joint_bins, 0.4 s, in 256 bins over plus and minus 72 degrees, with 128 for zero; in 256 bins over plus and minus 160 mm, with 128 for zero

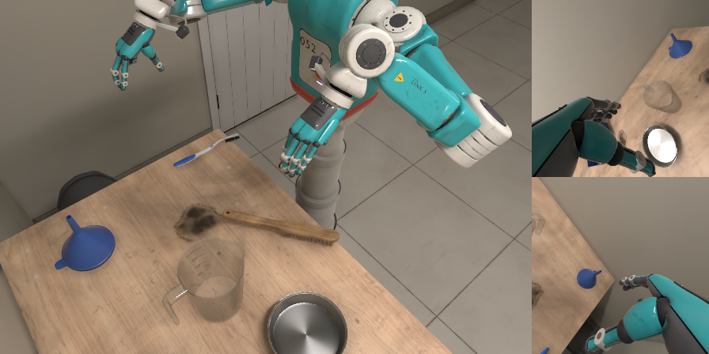R joints 76 32 -45 101 49 -105 46, 401 -110 363, 0 0 -100, 100 0 0, 63, tips 10 -8 81, 16 69 82, 4 70 83, -6 27 44, -14 26 40. L joints 68 71 -32 125 76 -99 44, 309 222 380, 0 0 -100, -100 0 0, 63, tips 10 8 81, 14 -69 82, 3 -70 83, -8 -70 80, -19 -69 68. Torso joints 544. Camera 603 502 814, -39 -50 -77, -78 62 0

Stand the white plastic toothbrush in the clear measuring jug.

124 125 134 130 123 125 125 255 128 128 128 128 128 128 128 128 128 128 128 128 128 128 128 123 127 133 130 127 127 128 255 128 128 128 128 128 128 128 128 128 128 128 128 128 128 128 101
